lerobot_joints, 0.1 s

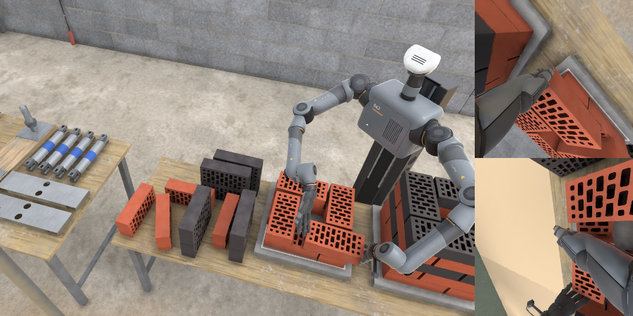R joints 60 30 -68 70 -83 29 -60, 621 162 308, 15 99 -3, 34 -8 -94, 27, tips 58 103 74, 33 142 97, 6 150 105, -22 144 97. L joints 67 78 -111 79 -27 57 -67, 519 290 192, 36 -82 -44, 66 -12 75, 34, tips 58 -103 74, 34 -148 89, 6 -158 95, -23 -150 90. Torso joints 637. Base. Camera 1336 599 1455, -40 -57 -72, -85 53 5
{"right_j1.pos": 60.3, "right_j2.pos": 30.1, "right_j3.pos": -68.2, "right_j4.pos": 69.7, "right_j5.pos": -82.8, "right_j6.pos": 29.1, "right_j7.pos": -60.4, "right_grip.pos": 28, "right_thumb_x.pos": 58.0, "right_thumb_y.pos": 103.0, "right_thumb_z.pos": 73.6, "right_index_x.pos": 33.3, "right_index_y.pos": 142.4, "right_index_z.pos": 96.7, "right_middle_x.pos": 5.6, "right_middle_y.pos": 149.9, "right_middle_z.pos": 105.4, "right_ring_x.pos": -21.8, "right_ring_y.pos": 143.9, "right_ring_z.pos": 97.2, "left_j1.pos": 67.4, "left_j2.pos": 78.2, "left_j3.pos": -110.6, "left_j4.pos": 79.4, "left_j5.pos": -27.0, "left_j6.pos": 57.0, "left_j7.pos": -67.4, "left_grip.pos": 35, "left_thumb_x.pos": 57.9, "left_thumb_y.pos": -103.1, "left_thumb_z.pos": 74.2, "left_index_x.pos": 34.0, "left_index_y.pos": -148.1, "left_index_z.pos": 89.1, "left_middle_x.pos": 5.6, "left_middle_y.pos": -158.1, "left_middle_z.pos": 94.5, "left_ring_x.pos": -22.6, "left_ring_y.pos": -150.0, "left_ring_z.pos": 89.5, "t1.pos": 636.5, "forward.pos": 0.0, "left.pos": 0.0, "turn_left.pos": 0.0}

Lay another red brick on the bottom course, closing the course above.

{"right_j1.pos": 60.2, "right_j2.pos": 30.1, "right_j3.pos": -67.7, "right_j4.pos": 69.2, "right_j5.pos": -82.1, "right_j6.pos": 29.5, "right_j7.pos": -61.3, "right_grip.pos": 27, "right_thumb_x.pos": 58.2, "right_thumb_y.pos": 102.9, "right_thumb_z.pos": 73.6, "right_index_x.pos": 33.2, "right_index_y.pos": 142.6, "right_index_z.pos": 96.5, "right_middle_x.pos": 5.6, "right_middle_y.pos": 151.0, "right_middle_z.pos": 103.4, "right_ring_x.pos": -22.1, "right_ring_y.pos": 143.9, "right_ring_z.pos": 97.1, "left_j1.pos": 67.8, "left_j2.pos": 73.8, "left_j3.pos": -109.1, "left_j4.pos": 77.3, "left_j5.pos": -25.4, "left_j6.pos": 55.2, "left_j7.pos": -65.3, "left_grip.pos": 20, "left_thumb_x.pos": 58.3, "left_thumb_y.pos": -102.9, "left_thumb_z.pos": 73.6, "left_index_x.pos": 33.7, "left_index_y.pos": -144.1, "left_index_z.pos": 94.8, "left_middle_x.pos": 5.6, "left_middle_y.pos": -152.0, "left_middle_z.pos": 102.2, "left_ring_x.pos": -22.0, "left_ring_y.pos": -144.4, "left_ring_z.pos": 96.7, "t1.pos": 636.4, "forward.pos": 0.0, "left.pos": 0.0, "turn_left.pos": 0.1}
